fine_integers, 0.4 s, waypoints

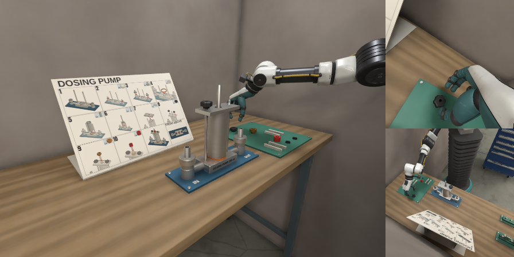R 456 -665 898, 7 7 -100, 69 -72 -1, 40, tips 15 19 124, 24 74 125, 6 75 126, -10 40 66, -21 39 59. Base. Camera 542 182 1133, 11 -94 -33, -99 -12 -1
45640,-66493,89774,-28714,-11600,-1365,4032,1472,1910,12432,2386,7428,12525,581,7455,12562,-976,4049,6557,-2139,3894,5943,0,0,0

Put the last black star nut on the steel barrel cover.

45933,-67056,84449,-28786,-11597,-1402,4032,1477,1858,12437,2366,7440,12528,571,7507,12563,-981,4054,6541,-2118,3896,5948,3,5,-2
